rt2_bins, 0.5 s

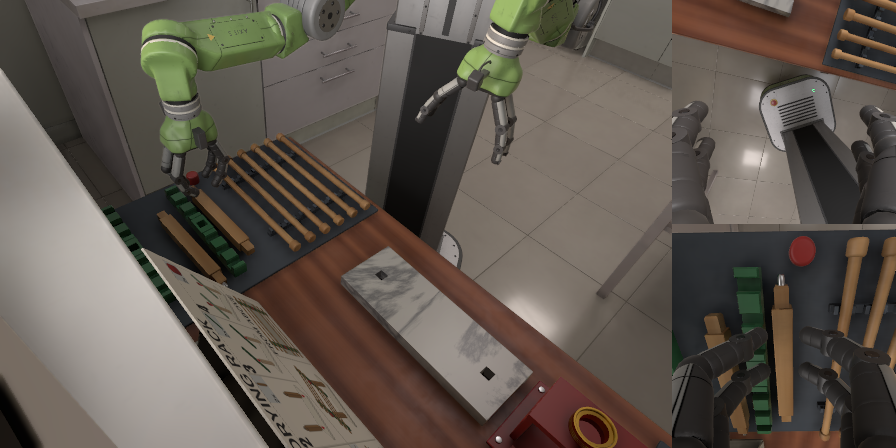R 457 -353 77, 1 3 -100, -87 49 0, 27, tips 18 -22 147, 18 21 147, -18 21 147, -18 -21 147. L 301 95 214, 6 -12 -99, -30 -95 10, 126, tips 18 74 147, 18 -74 147, -18 -74 147, -18 74 147. Base. Camera 999 81 652, -67 -19 -72, -33 94 5

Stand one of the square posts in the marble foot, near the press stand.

0 126 128 120 126 130 130 201 128 128 128 128 128 128 128 128 128 128 128 128 128 128 128 128 128 128 0 128 128 128 128 128 128 128 128 128 128 128 128 128 128 128
